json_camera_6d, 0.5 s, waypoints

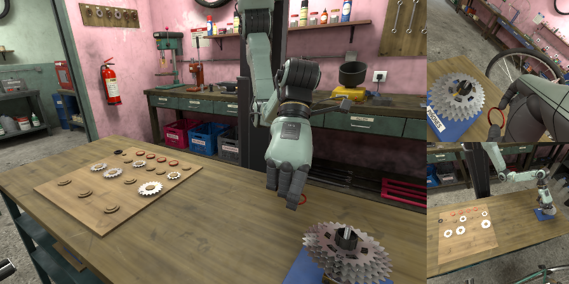R 162 117 471, 4 93 36, -41 35 -84, 20, tips 23 29 129, 23 83 130, 8 53 81, -14 50 72. Base. Camera 450, -5 -93 -37
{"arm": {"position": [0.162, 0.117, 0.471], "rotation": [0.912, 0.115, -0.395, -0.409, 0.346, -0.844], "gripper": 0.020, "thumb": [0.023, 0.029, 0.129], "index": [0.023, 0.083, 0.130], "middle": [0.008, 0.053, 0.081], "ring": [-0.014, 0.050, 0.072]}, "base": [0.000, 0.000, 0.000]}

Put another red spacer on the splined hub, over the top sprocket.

{"arm": {"position": [0.229, 0.139, 0.401], "rotation": [0.908, 0.110, -0.405, -0.417, 0.343, -0.841], "gripper": 0.005, "thumb": [0.023, 0.031, 0.128], "index": [0.024, 0.079, 0.129], "middle": [0.008, 0.053, 0.082], "ring": [-0.014, 0.050, 0.072]}, "base": [0.000, 0.000, 0.000]}
